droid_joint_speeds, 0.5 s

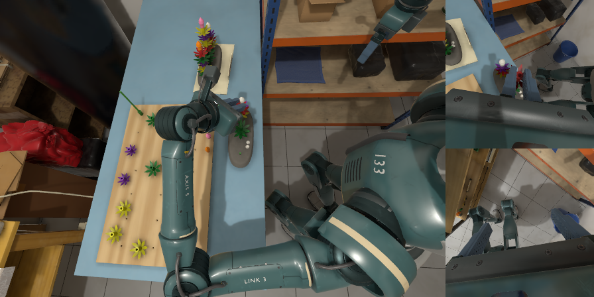R joints -8 121 35 125 -51 91 -133, 307 -282 200, 0 0 -100, 0 -100 0, 110. L joints 89 59 -63 103 -53 76 -37, 437 146 233, 5 -76 -64, -100 -6 0, 13. Torso joints 230. Base. Camera 234 335 681, 30 -17 -94, -68 -73 -9

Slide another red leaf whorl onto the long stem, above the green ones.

[0.00, 0.00, 0.00, 0.00, 0.00, 0.00, 0.00, 0.00, -0.05, 0.00, -0.02, 0.05, -0.04, -0.06, 0.00, 1.00, 0.000, 0.000, 0.000, 0.000]
